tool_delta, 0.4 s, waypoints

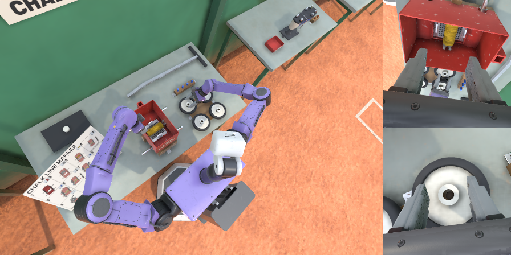R 173 1245 613, -56 79 -25, -40 0 92, 54. L -108 968 330, 20 97 16, -63 0 78, 55. Base. Camera 1321, 14 93 32, 99 -15 0

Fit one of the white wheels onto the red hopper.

R488500516500500500500 L500500500500500500501 B500500500
